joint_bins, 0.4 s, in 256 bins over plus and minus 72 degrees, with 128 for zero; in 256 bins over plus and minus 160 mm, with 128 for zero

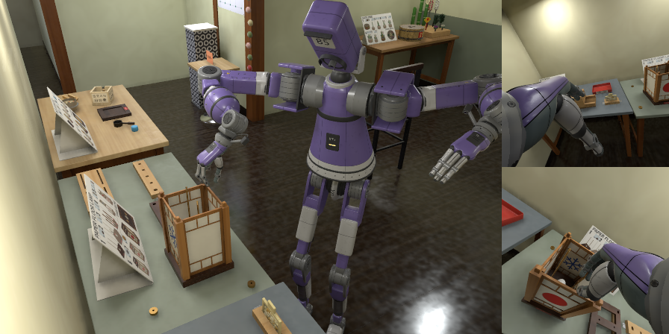R joints 116 69 -113 127 49 -80 98, 437 -294 328, 3 1 -100, 84 -54 2, 18, tips 15 30 124, 24 64 126, 6 64 125, -10 40 64. L joints 86 124 -67 119 139 -50 -23, 288 401 489, 17 -38 -91, -95 20 -26, 96, tips 15 12 123, 21 -106 124, 4 -106 125, -13 -107 122. Torso joints 521. Base. Camera 1410 438 1095, -74 -44 -51, -50 87 -2

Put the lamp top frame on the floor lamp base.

130 155 131 133 128 134 105 79 128 125 128 128 131 128 128 131 128 128 128 128 128 128 128 128 128 128 128 255 128 128 128 128 128 128 128 128 128 128 128 128 128 128 128 128
